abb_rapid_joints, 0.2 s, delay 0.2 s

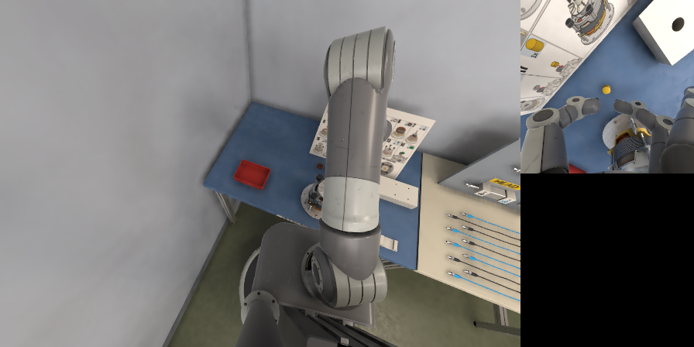R joints -18 47 -37 116 40 41 83, 521 -106 66, 0 1 -100, -84 -54 0, 20, tips 0 -23 158, 30 125 157, 0 20 160, -30 125 157. Torso joints 873. Base. Camera 3 170 873, 46 10 -88, 21 -98 0
MoveAbsJ [-18.5,46.7,-37.3,116.3,40.4,40.7,82.5], vmax, fine, tool0;
g_MoveTo 19.9;
Set_thumb [0.0,-23.0,158.0];
Set_index [30.3,124.6,157.1];
Set_middle [0.0,20.2,160.3];
Set_ring [-30.3,124.6,157.0];
Set_torso [873.2];
Set_base [0.0,0.0,0.0];

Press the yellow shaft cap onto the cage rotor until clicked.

MoveAbsJ [-17.7,47.7,-36.2,116.1,41.9,39.5,82.0], vmax, fine, tool0;
Set_thumb [0.0,-23.1,158.1];
Set_index [30.3,124.0,157.7];
Set_middle [0.0,20.7,160.5];
Set_ring [-30.3,125.5,156.7];
